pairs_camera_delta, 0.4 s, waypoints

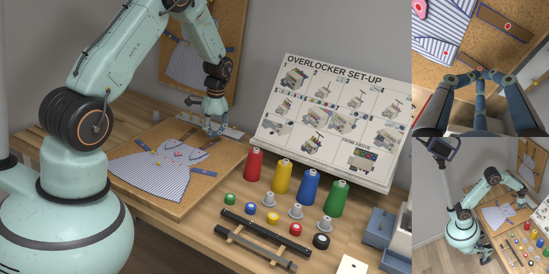R 21 -14 1300, -7 85 52, 53 -41 74, 4, tips 0 -9 146, 9 5 146, -9 6 146. Base. Camera 668, 9 -87 -49

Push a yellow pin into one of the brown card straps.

position x=-1 y=+13 z=+7 grip=+1 thumb thumb_x=+0 thumb_y=+15 thumb_z=-8 index index_x=-21 index_y=-10 index_z=-14 middle middle_x=+20 middle_y=-10 middle_z=-13 | base forward=+0 left=+0 turn_left=+0.0
